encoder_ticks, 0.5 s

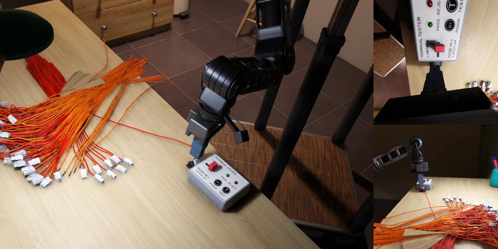R joints -114 41 45 88 -37 -110 87, 386 587 47, 13 3 -99, 46 88 9, 1. Torso joints 304. Camera 388 1179 697, 4 -72 -69, -98 -15 10
754,2513,2561,3045,1628,794,3043,1,304

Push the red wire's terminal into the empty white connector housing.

753,2513,2562,3040,1630,798,3048,0,304
